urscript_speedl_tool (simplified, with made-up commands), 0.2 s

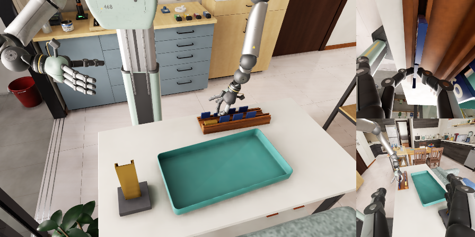R -275 403 642, 96 26 6, 7 -2 -100, 126, tips 0 -75 145, 23 74 147, 0 74 147, -23 74 147. L 219 802 895, -37 93 -8, 22 0 -98, 1, tips 0 11 144, 23 -97 134, 0 -9 145, -23 -98 132. Camera 843, 0 69 73, 100 0 0

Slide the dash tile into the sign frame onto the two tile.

right: speedl(in_tool([0.000, 0.000, 0.000, 0.00, 0.00, 0.00]), a=5)
right: rq_move(0)
right: set_thumb([0.000, 0.000, 0.000])
right: set_index([0.000, 0.000, 0.000])
right: set_middle([0.000, 0.000, 0.000])
right: set_ring([0.000, 0.000, 0.000])
left: speedl(in_tool([-0.036, 0.004, -0.085, 0.00, 0.00, 0.00]), a=5)
left: rq_move(255)
left: set_thumb([0.000, -0.003, 0.005])
left: set_index([0.000, 0.019, 0.019])
left: set_middle([0.000, 0.001, 0.006])
left: set_ring([0.000, 0.018, 0.015])
